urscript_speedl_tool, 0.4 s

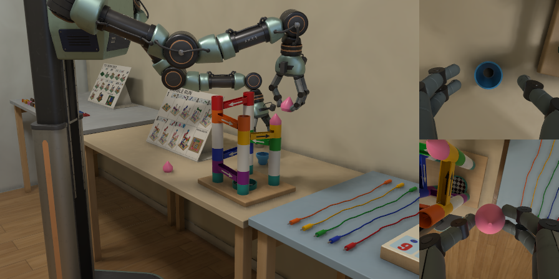R 229 233 1256, -1 99 13, 78 9 -62, 32, tips 0 -25 145, 12 25 147, -12 24 146. L 219 453 1685, 20 96 -19, -71 1 -71, 77, tips 0 47 146, 12 -46 147, -12 -46 146. Base. Camera 566, 0 26 96, 100 1 0

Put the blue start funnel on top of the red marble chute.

speedl(in_tool([0.000, 0.000, 0.000, 0.00, 0.00, 0.00]), a=5) # right
rq_move(220) # right
set_thumb([0.000, 0.000, 0.000]) # right
set_index([0.000, 0.000, 0.000]) # right
set_middle([0.000, 0.000, 0.000]) # right
speedl(in_tool([-0.020, -0.002, 0.017, -0.02, -0.03, -0.03]), a=5) # left
rq_move(99) # left
set_thumb([0.000, 0.000, 0.000]) # left
set_index([0.000, 0.000, 0.000]) # left
set_middle([0.000, 0.000, 0.000]) # left
set_base([0.000, 0.000, 0.000])
